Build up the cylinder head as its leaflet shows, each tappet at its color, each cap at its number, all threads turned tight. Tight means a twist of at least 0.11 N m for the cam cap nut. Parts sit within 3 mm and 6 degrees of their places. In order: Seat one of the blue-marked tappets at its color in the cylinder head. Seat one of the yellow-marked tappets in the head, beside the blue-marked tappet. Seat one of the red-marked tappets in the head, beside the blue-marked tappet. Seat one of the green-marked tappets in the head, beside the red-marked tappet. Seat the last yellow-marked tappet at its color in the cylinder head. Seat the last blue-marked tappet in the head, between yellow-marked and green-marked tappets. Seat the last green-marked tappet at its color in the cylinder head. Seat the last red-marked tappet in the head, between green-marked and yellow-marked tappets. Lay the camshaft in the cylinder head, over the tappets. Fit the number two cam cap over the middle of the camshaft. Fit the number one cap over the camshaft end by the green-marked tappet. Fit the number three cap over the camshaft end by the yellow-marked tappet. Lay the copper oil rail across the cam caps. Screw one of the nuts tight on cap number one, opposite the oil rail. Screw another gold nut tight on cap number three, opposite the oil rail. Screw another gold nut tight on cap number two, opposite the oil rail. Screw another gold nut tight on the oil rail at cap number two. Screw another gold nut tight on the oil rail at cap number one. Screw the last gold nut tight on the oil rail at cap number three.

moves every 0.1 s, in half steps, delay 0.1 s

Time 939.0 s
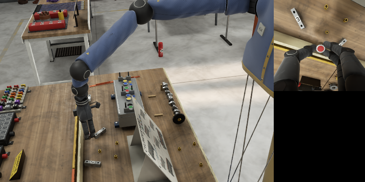C532 R422733545499600500545500411018t500480676i515521678m485522678e497606612

R535402539501452497500
R547410553501450497500
R558426563501450497500
R564446573501448497500e521440584
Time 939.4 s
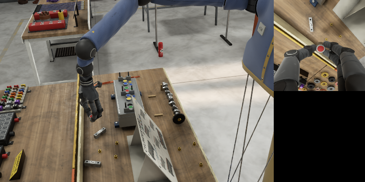C532 R430714554499600500574501432018t500480676i515521678m485522678e499588627

R569462579501446497500
R572478582502446499500
R574488583502446499500
R576498584501448497500
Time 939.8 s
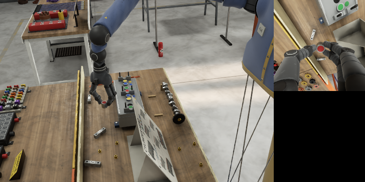C532 R445707572499600500594501466018t500480676i515521678m485522678e505576649

R576502584501450497500e537482586
R575508585501452497500e538484580
R574514581501454497500e540500584
R570526578502460499500e540534586
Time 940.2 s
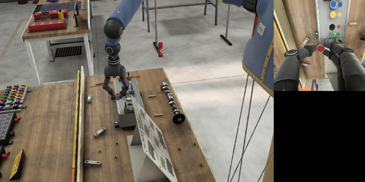C532 R460708590499600500600501503018t500480676i515521678m485522678e513571668

R567542573502464499500e537546579
R548558552501472497500
R527566527501480497500e508556526
R514560510502490499500e501566516
